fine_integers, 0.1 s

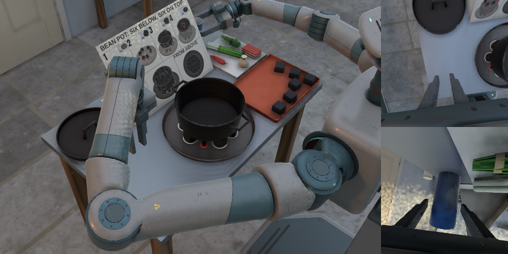R 874 -257 80, 48 83 -28, -86 50 0, 92. L 514 363 184, 1 0 -100, -1 -100 0, 29. Base. Camera -74 797 1040, 45 -50 -74, -74 -67 0
87442,-25733,7966,-9612,16629,7124,9203,51363,36330,18440,31376,-89,115,2949,0,0,0

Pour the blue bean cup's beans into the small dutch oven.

87434,-25729,7966,-9606,16625,7129,5203,51375,36336,18431,31376,-90,121,2949,4,6,2
